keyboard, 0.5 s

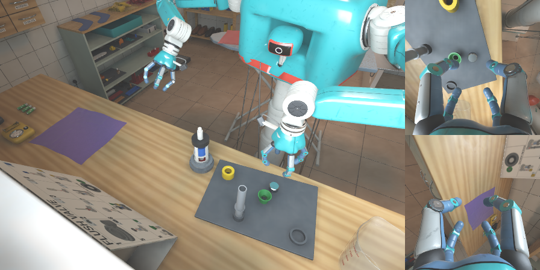R -194 479 785, -46 79 -41, -87 -50 3, 55, tips 0 -35 123, 35 0 123, 0 34 123, -34 0 123. L 210 532 435, 0 100 -1, -3 1 100, 68, tips 0 41 123, 40 0 123, 0 -40 123, -40 0 123. Camera 677, -2 69 72, 100 3 0

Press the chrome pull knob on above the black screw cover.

R> x1 L> f72 s1 x1
